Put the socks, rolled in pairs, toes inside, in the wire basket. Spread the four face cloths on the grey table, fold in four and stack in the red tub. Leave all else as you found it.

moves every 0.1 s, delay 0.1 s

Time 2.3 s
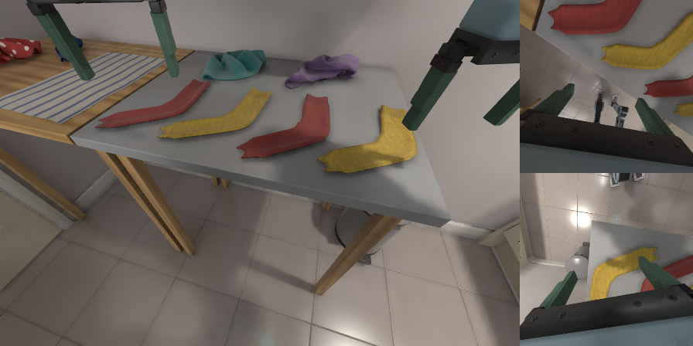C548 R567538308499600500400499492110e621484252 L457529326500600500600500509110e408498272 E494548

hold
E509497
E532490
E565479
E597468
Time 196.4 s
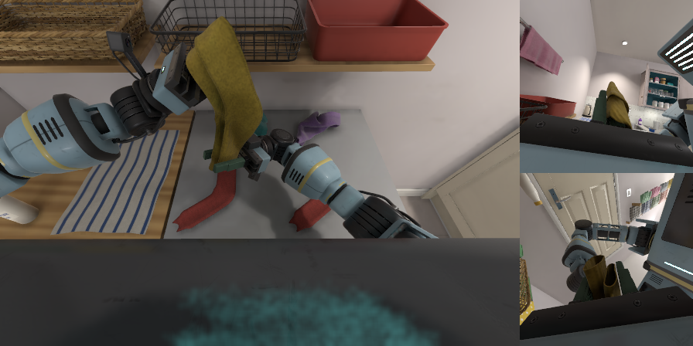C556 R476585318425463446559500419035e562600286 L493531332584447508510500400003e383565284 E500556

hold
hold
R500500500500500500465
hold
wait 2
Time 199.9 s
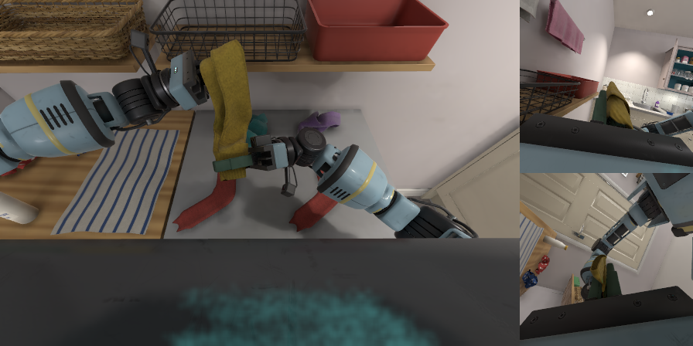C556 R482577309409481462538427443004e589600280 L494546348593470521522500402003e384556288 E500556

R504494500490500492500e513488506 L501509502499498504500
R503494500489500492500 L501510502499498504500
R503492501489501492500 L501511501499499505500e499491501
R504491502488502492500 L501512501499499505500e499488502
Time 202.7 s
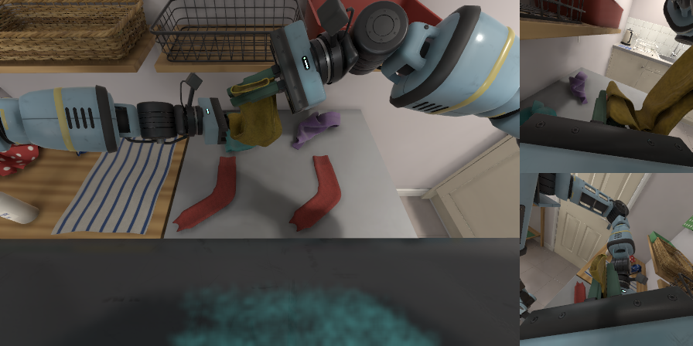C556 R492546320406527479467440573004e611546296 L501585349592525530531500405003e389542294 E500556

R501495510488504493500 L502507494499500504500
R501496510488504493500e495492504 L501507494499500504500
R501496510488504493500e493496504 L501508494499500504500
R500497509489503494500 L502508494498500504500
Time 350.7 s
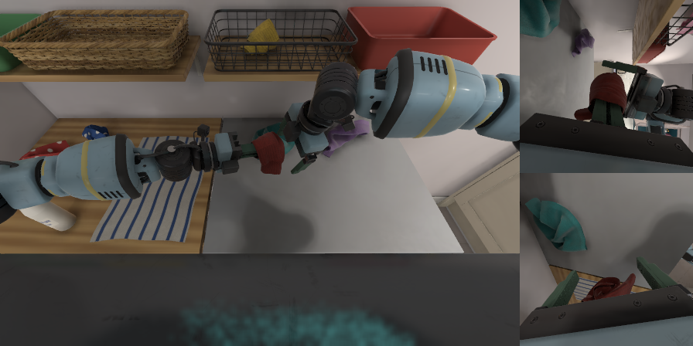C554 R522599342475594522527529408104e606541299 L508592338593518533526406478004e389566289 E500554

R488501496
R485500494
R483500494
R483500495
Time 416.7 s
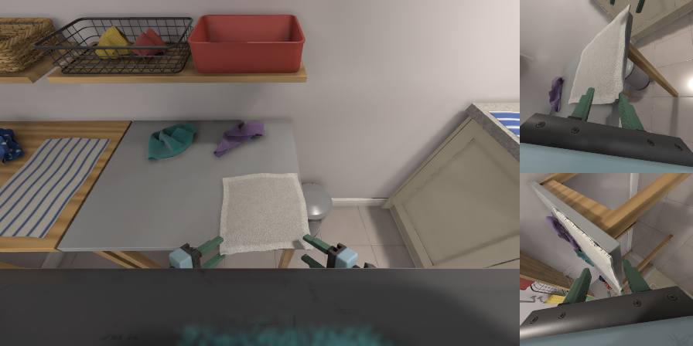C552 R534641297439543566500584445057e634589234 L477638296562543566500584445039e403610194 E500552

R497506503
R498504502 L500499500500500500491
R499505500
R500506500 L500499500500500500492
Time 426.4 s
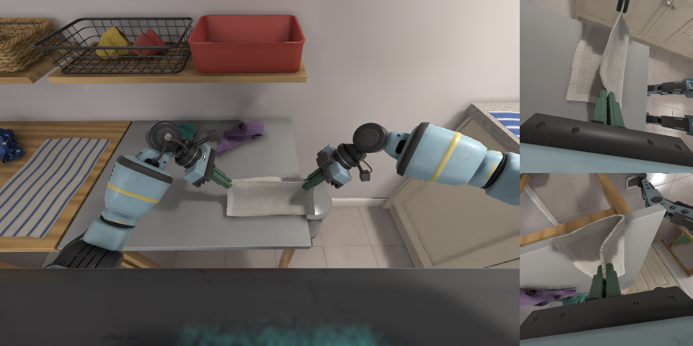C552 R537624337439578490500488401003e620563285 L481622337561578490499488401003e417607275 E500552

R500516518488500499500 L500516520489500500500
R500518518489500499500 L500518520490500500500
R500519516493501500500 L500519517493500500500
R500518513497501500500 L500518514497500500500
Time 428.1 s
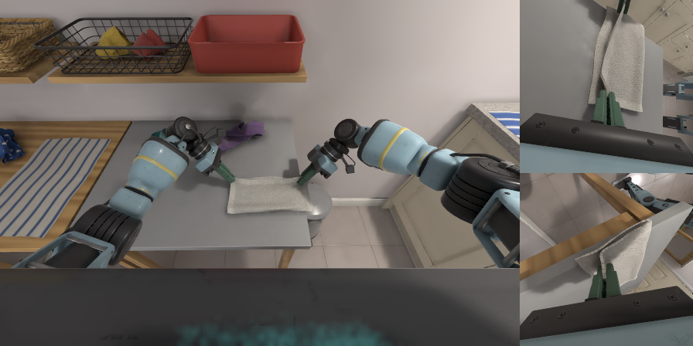C552 R537637350439575476500469405003e599571296 L481636350562575476500469405003e427596289 E500552

R500505503 L500505505
R500503503 L500504504
hold
L500501501
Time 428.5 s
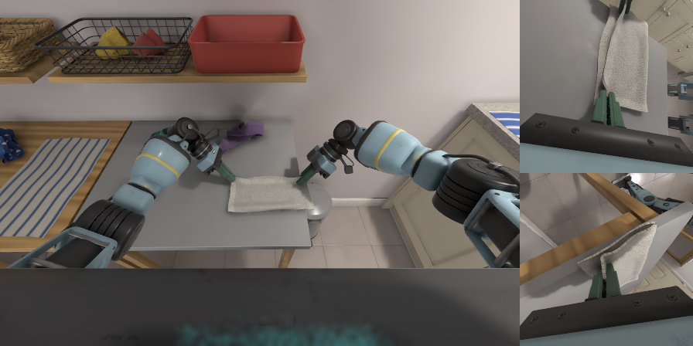C552 R537639351438575476500469405003e596572297 L481638352562575475500469405003e429594291 E500552

hold
hold
R500501501500500500510 L500500501500500500510
R500501502500500500512 L500500502500500500512
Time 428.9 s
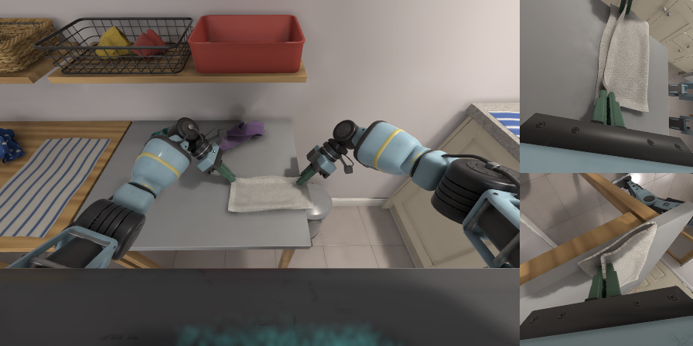C552 R537639351438575475500469405005e596573297 L481638352561575476500469405003e429594291 E500552

R500501503 L500499503
R500500504501500500506 L500499503500500500506
R500500504 L500499504
R500501505500500499505 L500499505500500500504
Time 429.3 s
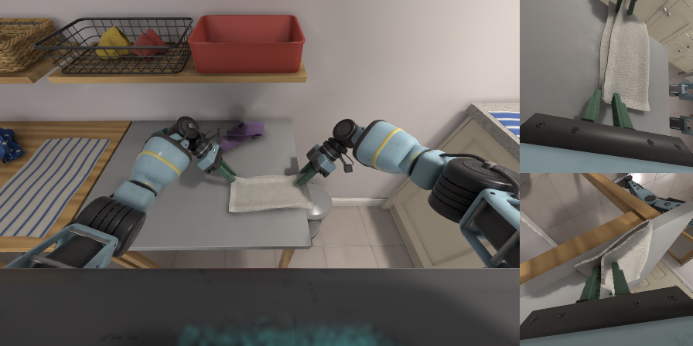C552 R537639353438575476500469405020e595573297 L481638354562575476500469405021e430593292 E500552

R500499506 L500498506
R500499506 L499498506500500500503
R502496508 L498494507
R504492508500500500505 L497492507
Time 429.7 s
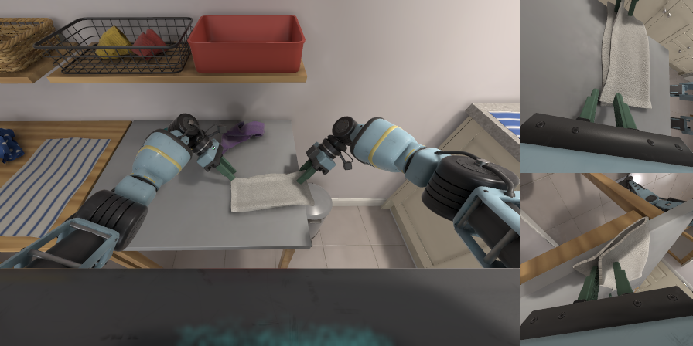C552 R537639355439575476500469405025e592572298 L481637356562575476500469405028e431591294 E500552

R505490507 L496491506
R506489505501500500500 L495489504
R509487503504500500500 L492487502503500500500
R512485500507500500503 L490485501507500500503
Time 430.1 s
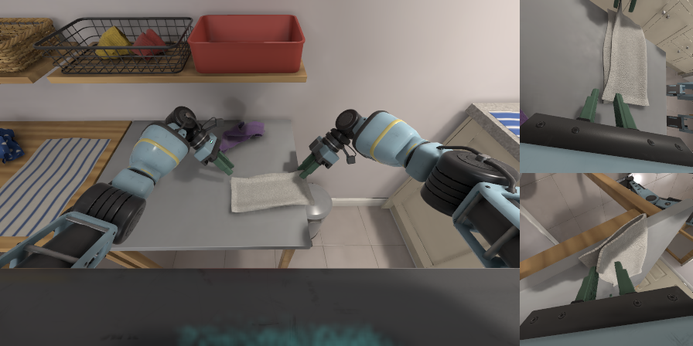C552 R540634358438575477500470404030e591570299 L479632358562575476500470405028e431588296 E500552

R513483498510500500500 L489484500510500500500
R513483497512500501500e537487486 L488483500512500500500
R512486498511500501500 L489486500511500500500
R508490498508500500500 L492490500509500500500
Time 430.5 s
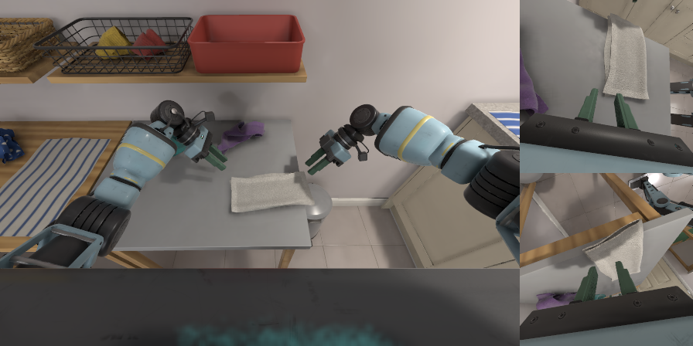C552 R545627357438578489500486401033e605566295 L474625359561578488500486401031e423592291 E500552

R504495499505500500500
L499499500
hold
hold
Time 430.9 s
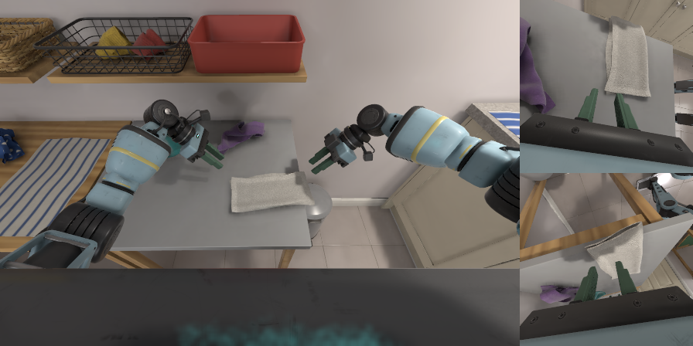C552 R547625356438579494500492400033e611564291 L472623359561579493500491400031e419594289 E500552

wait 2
R502503502501501499500
R504506504502502498500
R506508506503502496500
R507510508504503495500
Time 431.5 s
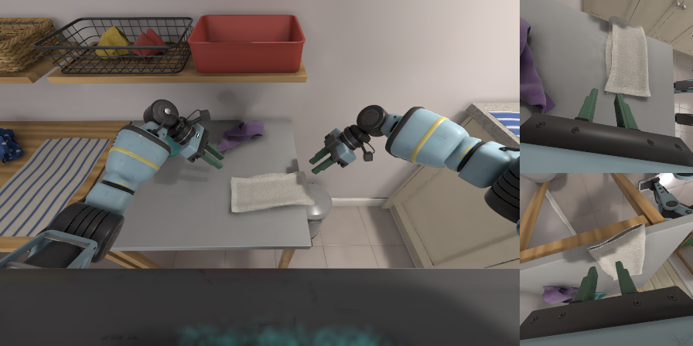C552 R548626357440580496498493400033e611564291 L472623359562579493500491400031e419594289 E500552

R509512510506504495500e502505497
R511514511508504494500e503508495
R513515514509505493500e503507495
R514514516510505493500e503506496
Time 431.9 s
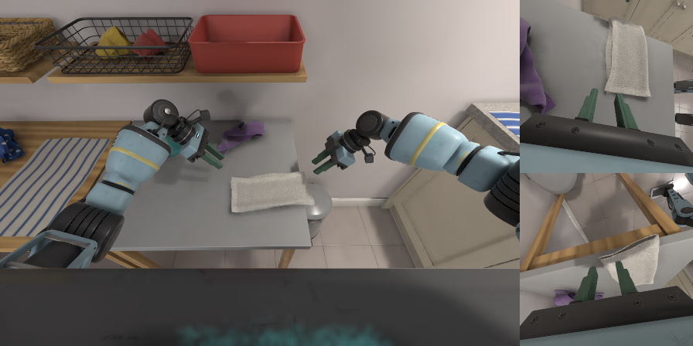C552 R552632361446584506493502400033e612566290 L472623359562579493500491400031e419594289 E500552

R516515517512506493500e503507495
R516512519513506493500e504506494 Le503501500
R516510520514505493500e503507494
R515510519516504493500e504509494
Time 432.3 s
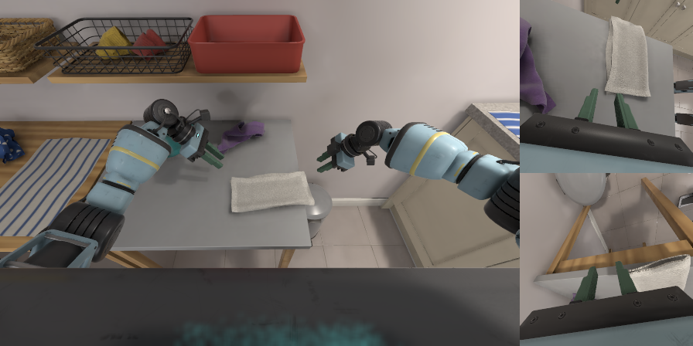C552 R559637369457587525485521403033e613569288 L472623359562578493500491400031e420594289 E500552

R515504521518503493500e505507493
R514503520518502494500e504508493
R511500519519501495500e504509492
R507496517519499496500
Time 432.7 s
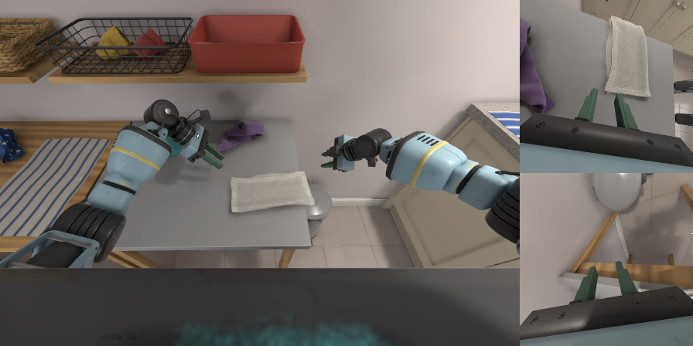C552 R566641378468582548485546413033e615572285 L472623359562578493500491400031e420594289 E500552

R504494514519497497500
R501491512520496498500
R498490508520494498500
R494489503519491498500e506508491
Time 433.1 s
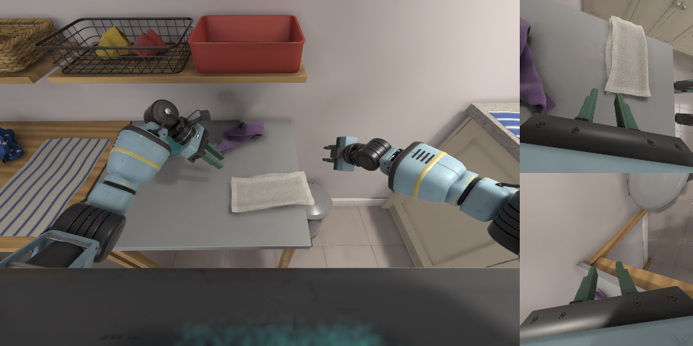C552 R568638384470566569491570429033e617576282 L472624359562578493500491400031e420594289 E500552

R491488499518489498500e506505492
R488489494517488498500e506506490
R487490489515487498500e506506489
R486492484514485498500e506505489
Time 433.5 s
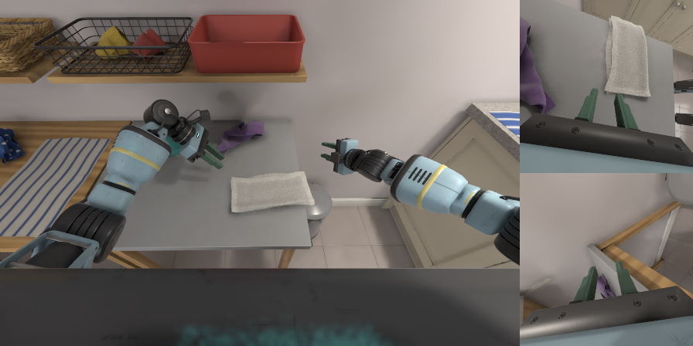C552 R564633384460546579503587451033e619579277 L472623359562578493500491400031e420594289 E500552

R486493481513484497500
R486497477511483496500
R487500474510482496500
R489501472508482495500e508501490
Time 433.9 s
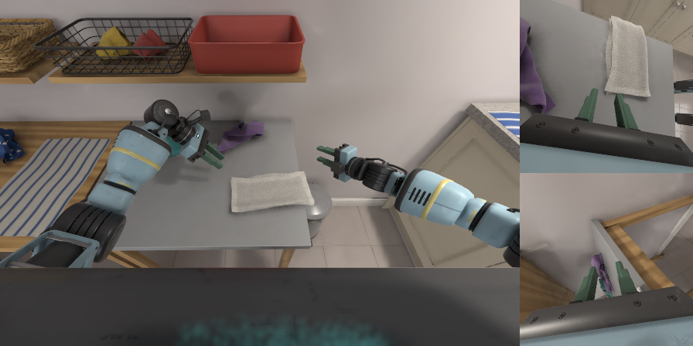C552 R557630376443534575517594471033e622581272 L472624359562578493500491400031e420594289 E500552

R491504470507483494500
R493506470505484494500
R495507471504484494500e507499492
R497508472503485494500e506501491
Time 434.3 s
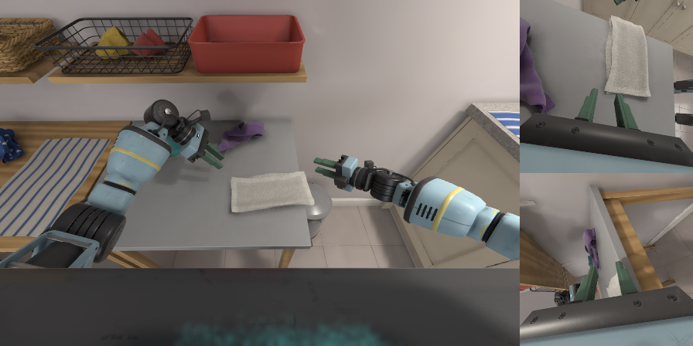C552 R553632363428532561531594487033e626581268 L472624359562578493500491400031e420594289 E500552

R498510473502487494500e505500492
R499508476502488495500e505499494
R500510478501490495500e504499494
R501509481501491495500e504499495
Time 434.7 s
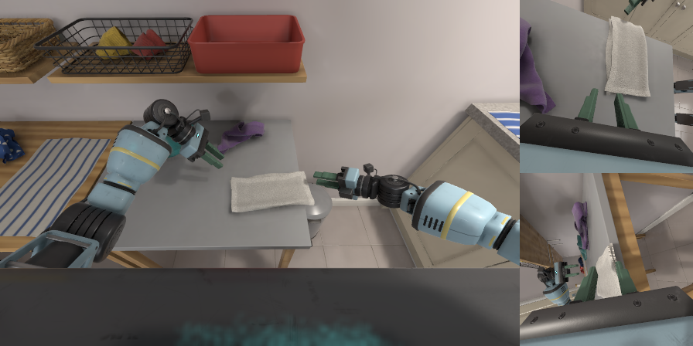C552 R552635351420537547541591498033e628581264 L472623359562578493500491400031e420594289 E500552

R501504486501493497500e503498497
R501506489500495497500e502500497 L500501500
R501503493500497498500
hold
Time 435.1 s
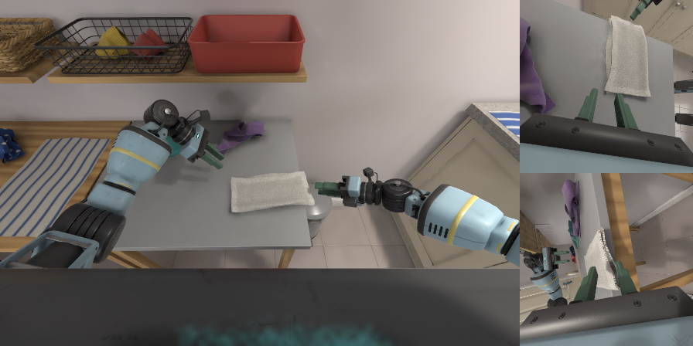C552 R552638344417541538546589504033e630580262 L472623359562579493500491400031e420594289 E500552

R500501499
R500500500
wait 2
R499501501500499500507
R497502501500499500513
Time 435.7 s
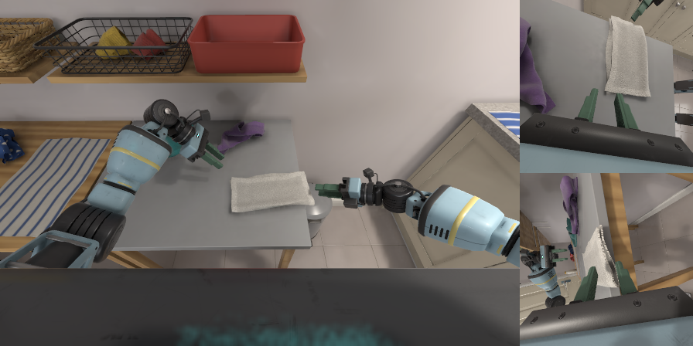C552 R552639343417542538547588504033e630581262 L472623359562579493500491400031e420594289 E500552

R494503502
R493504503500500499507
R492505504
R492505503500500500507
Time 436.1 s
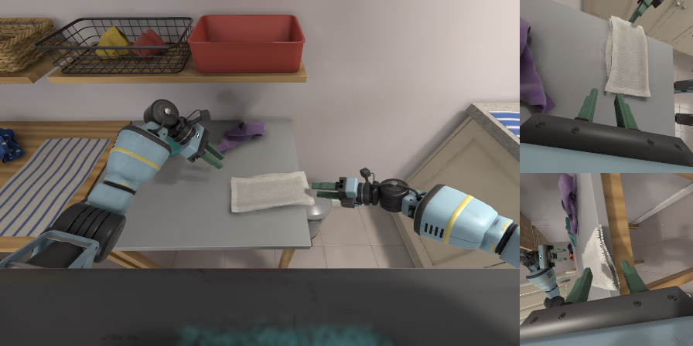C552 R550640344417542537547588504053e628582264 L472623359562579493500491400031e420594289 E500552

R494504502
R496502502
hold
hold
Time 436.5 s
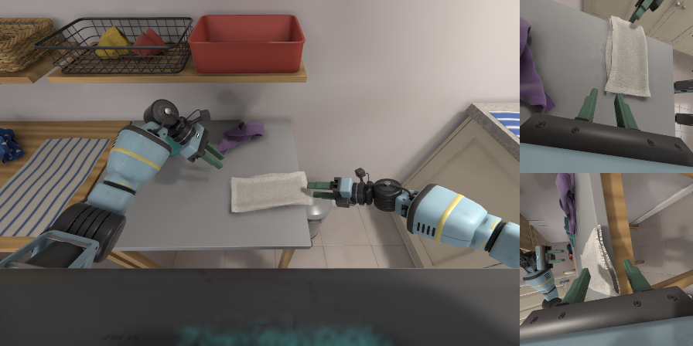C552 R547642345417542537547588504060e626583265 L472623359562579493500491400031e420594289 E500552

hold
R498501501
R495501502
R492501503
R490501504
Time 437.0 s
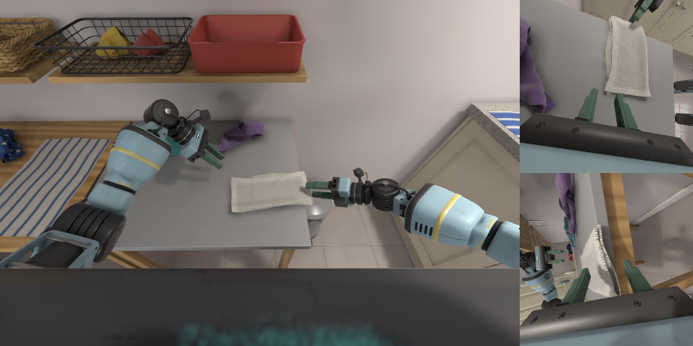C552 R546642346417542537547588504060e625584266 L472623359562579493500491400031e420594289 E500552

R489501504
R489501504
R491501503
R494501502
